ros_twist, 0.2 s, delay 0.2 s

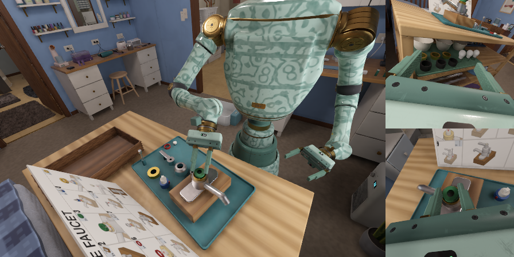R 561 -92 129, 81 17 -57, 20 -98 0, 33. L 270 210 -26, 74 -67 -7, -67 -74 6, 110. Base. Camera 867 89 567, -67 -42 -61, -47 88 -8

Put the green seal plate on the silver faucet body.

right_twist: {linear: {x: 0.002, y: -0.002, z: -0.017}, angular: {x: 0.00, y: 0.00, z: 0.00}}
right_gripper: {position: 0.030}
left_twist: {linear: {x: 0.000, y: 0.000, z: 0.000}, angular: {x: 0.00, y: 0.00, z: 0.00}}
left_gripper: {position: 0.110}
cmd_vel: {linear: {x: 0.000, y: 0.000}, angular: {z: 0.00}}
